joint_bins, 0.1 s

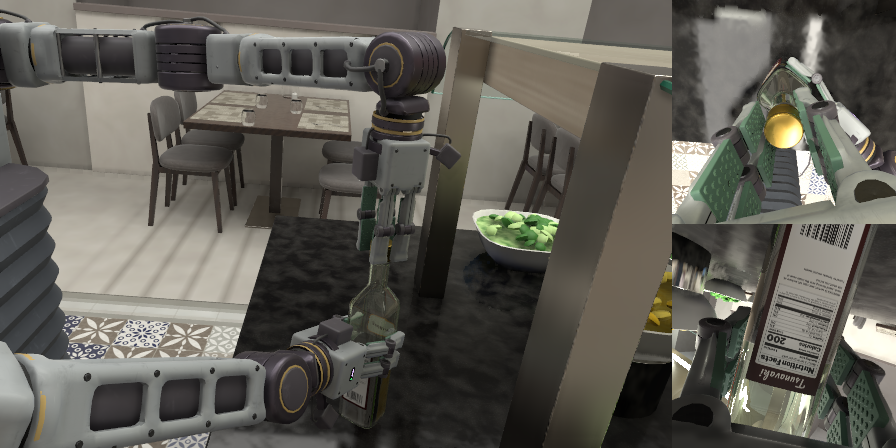R joints 76 39 -107 84 -123 -13 -158, 714 -25 999, 56 79 -26, -81 58 0, 61. L joints 94 -1 -84 41 -92 96 64, 713 -26 1158, 0 0 -100, 37 -93 0, 29. Torso joints 449. Camera 633 -665 1451, 2 92 -39, 100 1 8

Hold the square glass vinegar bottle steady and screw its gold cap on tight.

128 128 128 128 128 128 128 117 128 128 127 128 128 128 97 45 128
